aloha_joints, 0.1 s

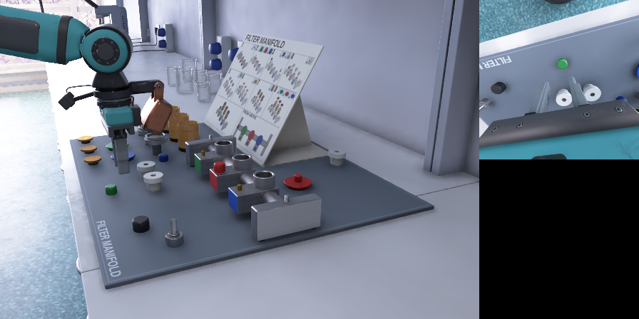R joints 12 2 100 0 77 -13, 663 -131 73, 0 0 -100, -2 100 0, 36. Base. Camera 571 -1005 391, 34 87 -35, 93 -37 -2
[0.213, 0.038, 1.749, -0.001, 1.349, -0.232, 0.33, 0.000, 0.000, 0.000]

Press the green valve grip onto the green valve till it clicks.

[0.202, 0.001, 1.829, 0.001, 1.310, -0.220, 0.33, 0.000, 0.000, 0.000]
